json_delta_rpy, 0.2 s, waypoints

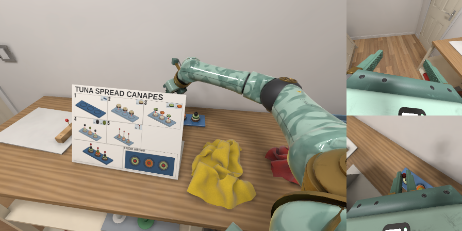R 653 -446 153, 65 2 -76, 4 -100 1, 12. L 281 573 324, 82 39 -43, 37 -92 -12, 110. Base. Head -38 38. Camera 125 -54 534, 62 -49 -61, -62 -78 0

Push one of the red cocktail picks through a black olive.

{"right": {"position": {"x": 0.0, "y": 1.8, "z": -9.0}, "rotation": {"roll": 0.0, "pitch": 0.0, "yaw": 1.9}, "grip": 0.08}, "left": {"position": {"x": 0.0, "y": 0.0, "z": -0.2}}, "base": {"forward": -0.2, "left": -0.3, "turn_left": 0.0}, "head": {"pan": 0.3, "tilt": 0.0}}
